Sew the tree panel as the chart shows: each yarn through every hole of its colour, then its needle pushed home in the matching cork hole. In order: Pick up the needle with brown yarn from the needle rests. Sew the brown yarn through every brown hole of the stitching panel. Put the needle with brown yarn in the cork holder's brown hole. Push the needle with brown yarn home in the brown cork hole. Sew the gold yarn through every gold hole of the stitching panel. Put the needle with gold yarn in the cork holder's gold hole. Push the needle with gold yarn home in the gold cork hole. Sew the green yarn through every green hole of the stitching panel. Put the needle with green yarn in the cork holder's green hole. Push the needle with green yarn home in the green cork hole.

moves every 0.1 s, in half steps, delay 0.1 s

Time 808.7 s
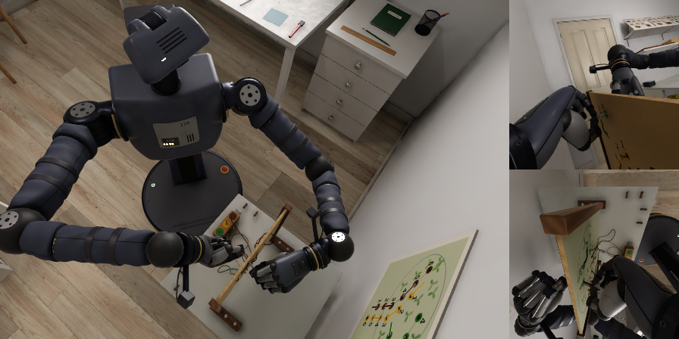C563 R509693290594521525480598493000t518536607i519552609m506543574r490540566l478539559e390666293 L514694277422562492551570550000t518463606i519449608m506456567r490458560l479459555e571718361

Rt500503498i501496497m500500498r500500498l500500499
Rm500500497r500500497l500500497
Rm500500497
Rm500500497r500500497
Rr500501498l501501498
Rm500500498
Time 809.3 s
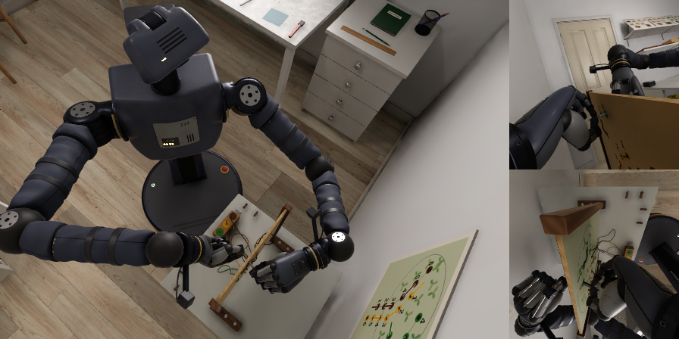C563 R509693290595521525480598493000t518536607i520551608m506543570r490540562l478539556e390666293 L514694277422562492551570550000t518463606i519449608m506456567r490458560l479459555e571718361

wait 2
Lt500499500i501502499
Lt501500500i500501500
Lt500502500i500498500
Lt500503500i499497500
Lt499505500i499495500
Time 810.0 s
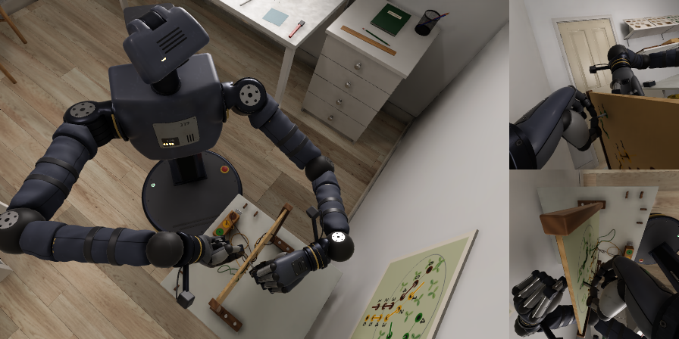C563 R509693290595521525480598493000t518536607i520551608m506543569r490541561l479540555e390666293 L514694277422562492551570550000t518463606i519448608m506456568r490458560l479459555e571718361

Lt500508501i499489500m500500501r500500501l500501501
Lt500504500i499491500m500500502r500501503l500500502
Lt500501500m500500502r500502503l500500503
Lm500500502r500501503l500500502
Lm500500502r500500502l500500502
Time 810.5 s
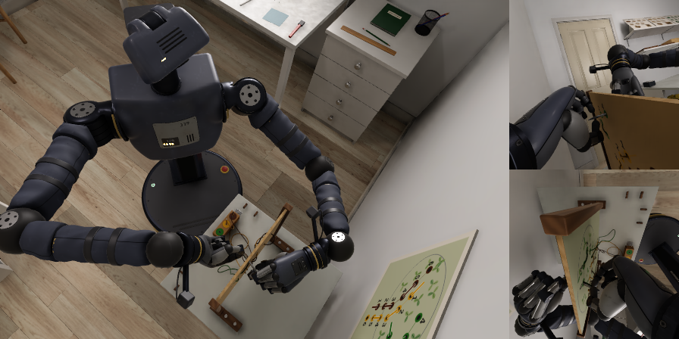C563 R509693290595521525480598493000t518536607i520551608m506543569r490541561l479540555e390666293 L514694277422562492551570550009t517470607i518437608m506456569r490460563l478460556e571718361

Lm500500502r500500502
Lm500500502r500500502l500501501
R496500504500498498500 Lm500500502
R489500513498496498500 Lm500500502
R477502523496494496500 Ll501500501
R466500536494492494500 Lm500500501l501500501
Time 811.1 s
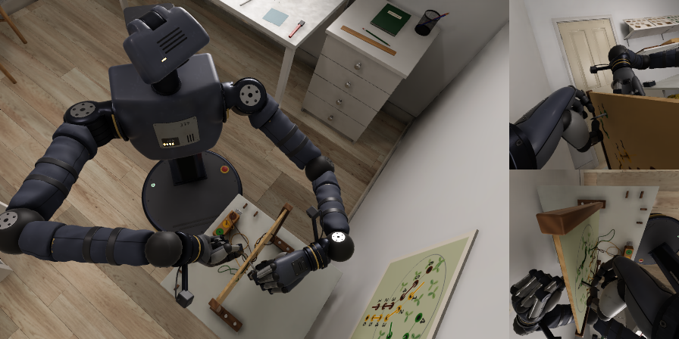C563 R508694291594521526481598493000t518536607i520551608m506543569r490541561l479540555e389666293 L514694277422562492551570550008t517469607i518437608m506456573r490460566l478461559e571718361

R460492540493494490500
R460478536491496482500
R461464526486496471500 L506504508500498500500m500500501
R465452514482496463500r500501499 L517510521500496502500
R466442506480496459500t500504498m500501499l500500499e431522524 L534520538500494504500
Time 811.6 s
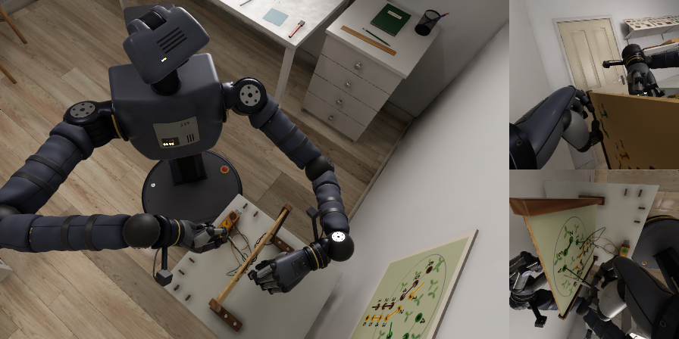C563 R498689299595509529495599484000t518536607i520551608m506543569r490541561l479540555e375669296 L514695278422562491550570550008t517469607i518437608m506456574r490460566l479461560e571718362

R468438502480496457500m500501498r500501498 L553534553502492506500
R470434498480496455500t500503498m500500499r500500499 L565542563502494508500
R470430494480496455500 L567542563502496508500e524516585
R470428492480496457500t500503499i500497498r500500501 L551532547
R469426490480496457500m500500501l500500501 L523514525
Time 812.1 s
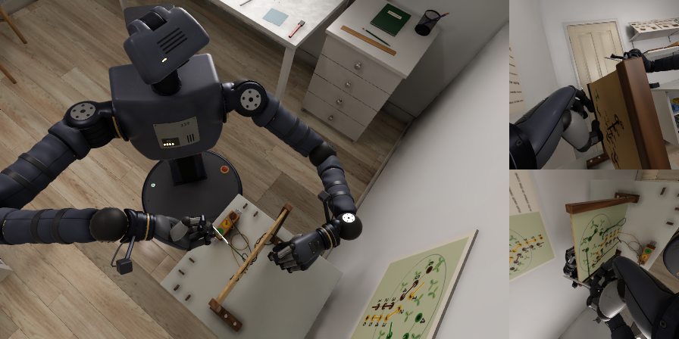C563 R489671300591477534534588466000t518537606i520551608m506544567r490542560l479540554e359677302 L528703291419558487543572554008t517469607i518437608m506456574r490460566l479461560e578724381

R467426490480496455500
R465426490480496455500
R464426496480496457500
R462426504482496459500t500503498r500500499
R457426512486498469500i501495497m500500499l501500499
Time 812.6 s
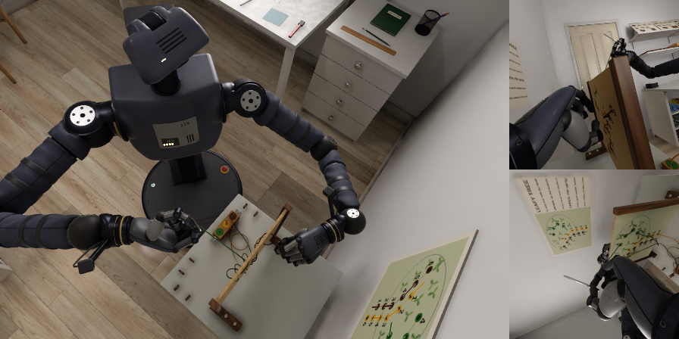C563 R480650298576451544565560454000t518537607i519552608m506544568r490542561l478540555e356691304 L531705294419558487543572554008t517469607i518437608m506456574r490460566l479461560e579724384

R447424519t500504498m500500498r500500498 L500500500
R453438520l500500498
R475468513m500501498r499501498
R494492504500498498500l500501499
Rl500501499
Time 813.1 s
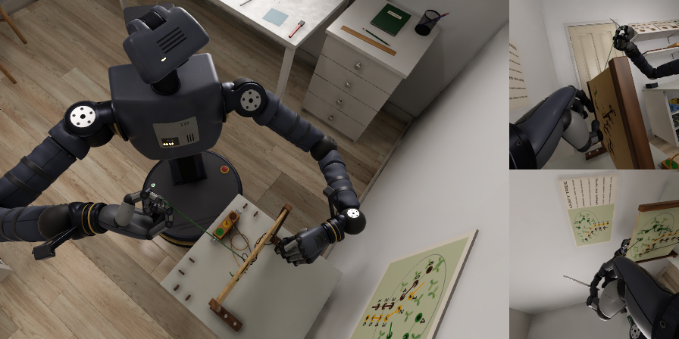C563 R469634301568444547573548451000t518537606i519552608m506544566r490542559l478540553e352692306 L531705294419558488543572554008t517469607i518437608m506456574r490460566l479461560e579724384

hold
hold
hold
hold
R494490502
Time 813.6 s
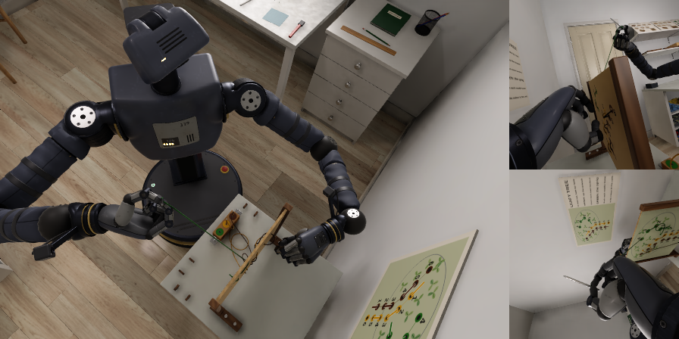C563 R469634301567443548574547452000t518537606i519551608m506545565r490542558l478541552e352693306 L531705294419558488543572554008t517469607i518437608m506456574r490460566l479461560e579724384

R484480507
R480476509
R478476509
R478474509
R480474509
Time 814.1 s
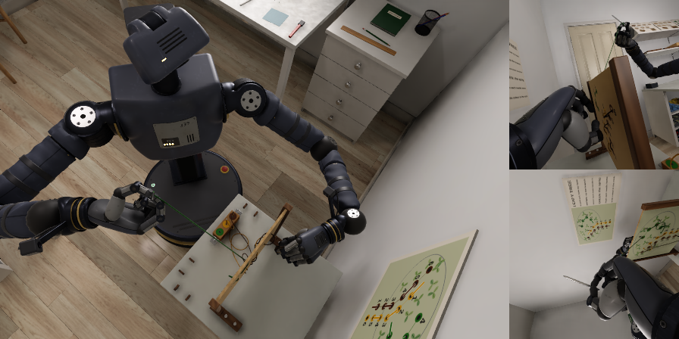C563 R465629303567444548574547452000t518537606i519552608m506545565r490542558l478541552e351691307 L531705294419558488543572554008t517469607i518437608m506456574r490460566l479461560e579724384

R480474509
R480474509
R480476509
R482478507
R488486505
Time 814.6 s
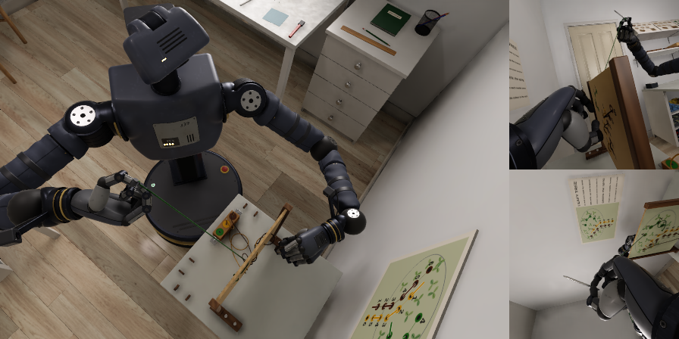C563 R460622305567444548574547452000t518537606i519552608m506545565r490542558l478541552e348688309 L531705294419558488543572554008t517469607i518437608m506456574r490460566l479461560e579724384

hold
hold
hold
R494492502
R488484505
R484480507
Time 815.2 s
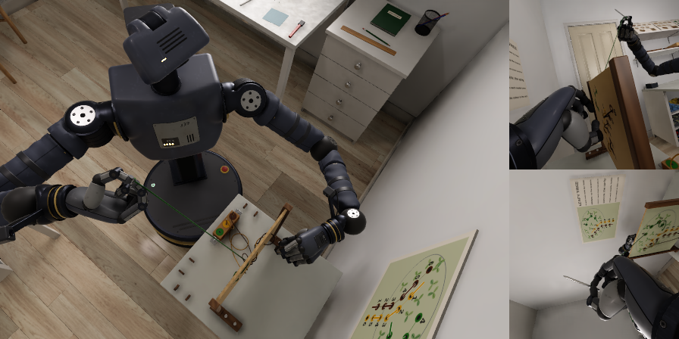C563 R459621305567443548574547452000t518537606i519552608m506545565r490542558l478541552e347687310 L531705294419558488543572554008t517469607i518437608m506456574r490460566l479461560e579724384

R484480509
R484480509e488484509 Le500500498
R486482507e490486509
R486484505
R488486505t500503499i501496498
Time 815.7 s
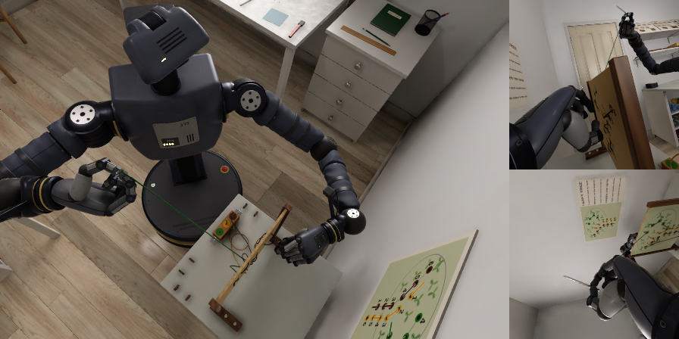C563 R455616307567443548574547452000t518537606i519551608m506545565r490542558l478541552e345684311 L531705294419558488543572554008t517469607i518437608m506456574r490460566l479461560e579724384

R492490504t500502499m500499501r500499501l501499501
Rm500499502r500499502l501499502
hold
hold
hold
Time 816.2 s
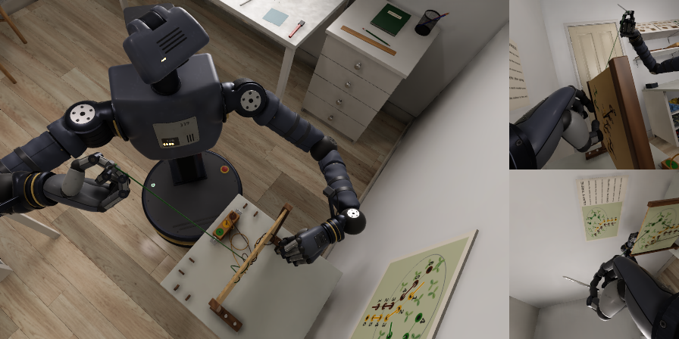C563 R453614308567444548574547452000t518537607i520551608m506544567r490541559l479540554e345683312 L531705294419558488543572554008t517469607i518437608m506456574r490460566l479461560e579724384

hold
R500500500
R496496502
R490486505
R484480507
R482478507
R482478507
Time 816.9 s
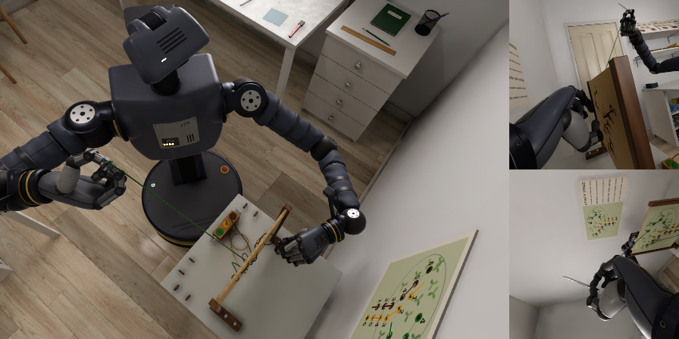C563 R451611309567443548574547452000t518537607i520551608m506544567r490541560l479540554e344682313 L531705294419558488543572554008t517469607i518437608m506456574r490460566l479461560e579724384

R482478509
R484478509
R484478507
R486482505
hold
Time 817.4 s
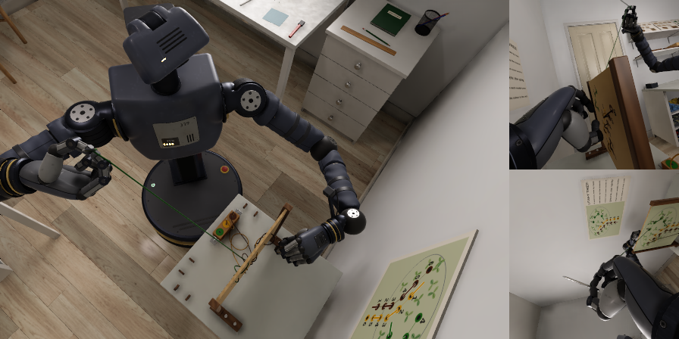C563 R447605310567444548574547452000t518537607i520551608m506544567r490542560l479540554e343680314 L531705294419558488543572554008t517469607i518437608m506456574r490460566l479461560e579724384

hold
hold
hold
R506524502519500511500
R512548501537498522500
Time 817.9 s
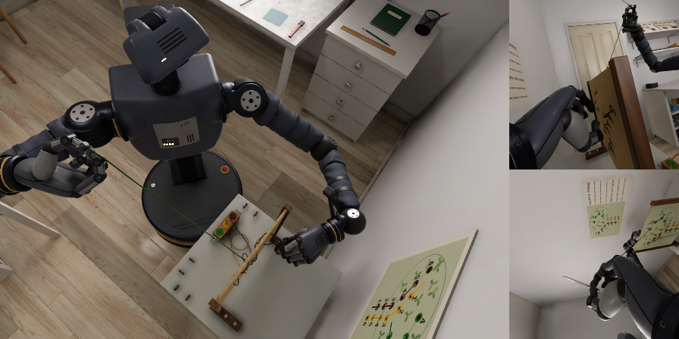C563 R446604311567444548574547452000t518537607i520551608m506544567r490541560l479540554e343679314 L531705294419558488543572554008t517469607i518437608m506456574r490460566l479461560e579724384

R514556503545496526500
R514554501546496528500
R516554499546496528500
R518554501546496528500
R520552503546498528500
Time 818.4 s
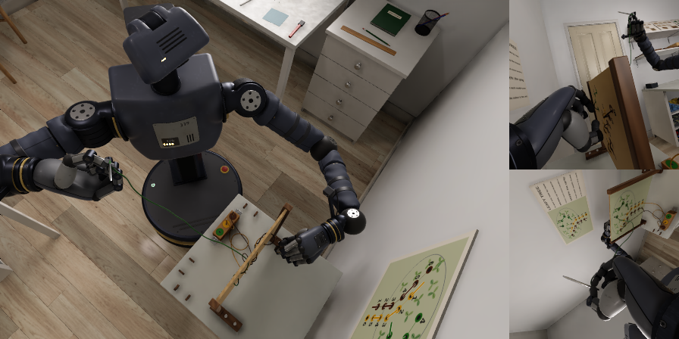C563 R450618310579446528560577478000t518537607i520551608m506544567r490541560l479540554e339677318 L531705294419558488543572554008t517469607i518437608m506456574r490460566l479461560e579724384

R520550501545498526500
R522550499545498526500
R524552499546496528500e513484489
R526550499544496528500
R528550501544498528500
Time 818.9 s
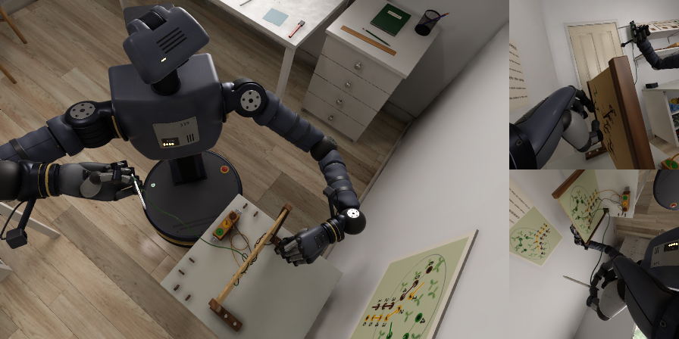C563 R456633309591459509539591516000t518537607i520551608m506544567r490541560l479540554e340675317 L531705294419558488543572554008t517469607i518437608m506456574r490460566l479461560e579724384

R530550500546500528500
R530550498546500528500
R532552498544498528500
R536552498543498526500
R538556496545500526500
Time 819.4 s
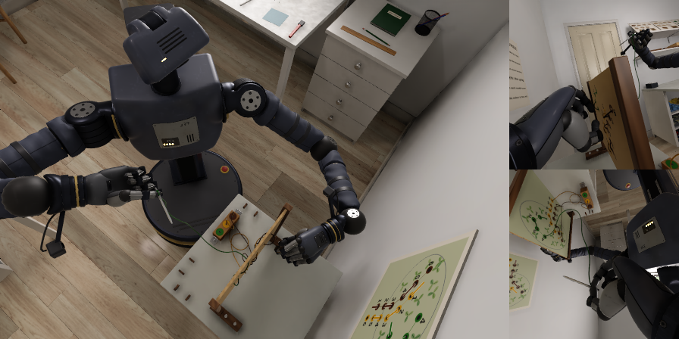C563 R465648309598483498516583554000t518537607i520551608m506544567r490541560l479540554e347672312 L531705294419558488543572554008t517469607i518437608m506456574r490460566l479461560e579724384

R540558496546500528500e539492472
R544562498546500528500e541494472
R548566497544500528500
R552574497543502526500
R554582497543502526500
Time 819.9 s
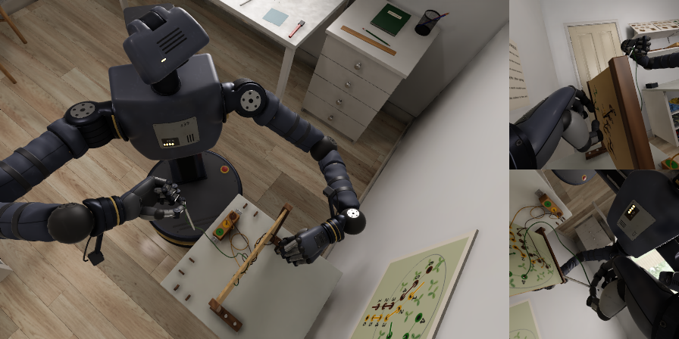C563 R476665308599510497497555583000t518537607i520551608m506544567r490541560l479540554e358671304 L531705294419558488543572554008t517469607i518437608m506456574r490460566l479461560e579724384

R556592497543502524500
R556598499539504522500
R554600499533504518500
R550602501527504515500e547542480
R544606504523506511500e539548484
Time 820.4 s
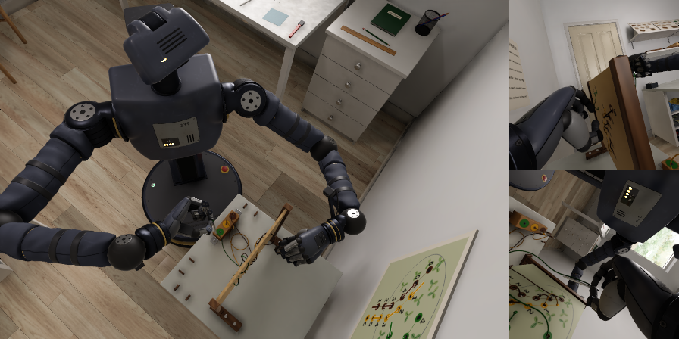C563 R491691308595531502491519598000t518537607i520551608m506544567r490541560l479540554e373679295 L531705294419558488543572554008t517469607i518437608m506456574r490460566l479461560e579724384

R540608504518506507500e534556490
R536610504514504503500e536558492
R530608504512504501500t500503498m500500501e532558496
R513600511508504502500e512558503
R491584520e491550511
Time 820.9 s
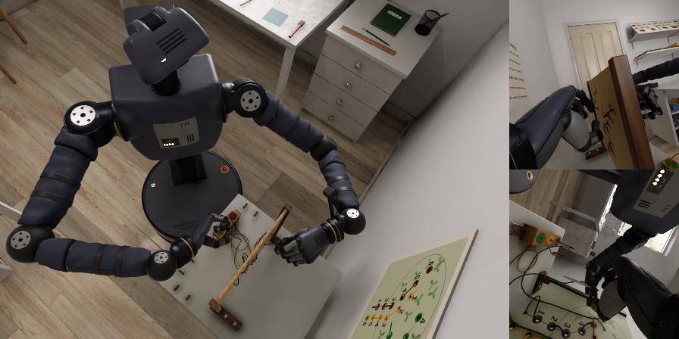C563 R502720309593536504495502600000t518537607i520551608m506544567r490541560l479540554e383694293 L531705294419558488543572555008t517469607i518437608m506456574r490460566l479461560e579725384

R471560528500502500500
R462532532r500500501
R462516530
R465508528
R479502517
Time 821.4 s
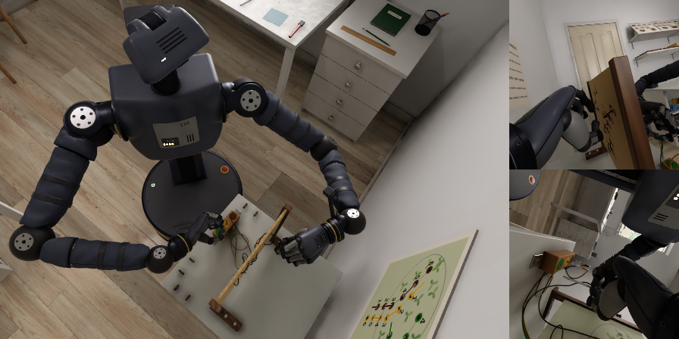C563 R495734316593536503496500600000t518537607i520551608m506544568r490541560l479540554e376702296 L531705294419558488543572554008t517469607i518437608m506456574r490460566l479461560e579724384

hold
hold
hold
R500500500
hold
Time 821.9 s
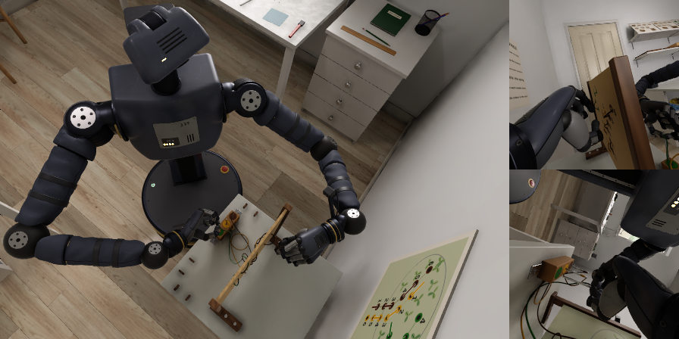C563 R493735318593537504496500600000t518537607i520551608m506544568r490541561l479540554e373702297 L531705294419558488543572554008t517469607i518437608m506456574r490460566l479461560e579724384

hold
hold
hold
hold
hold
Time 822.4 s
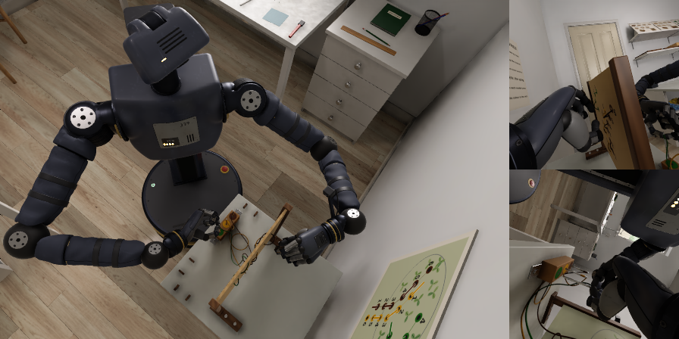C563 R493735318593537504496500600000t518537607i520551608m506544568r490541561l479540554e373702297 L531705294419558488543572554008t517469607i518437608m506456574r490460566l479461560e579724384

hold
hold
hold
hold
R500504500504500502500
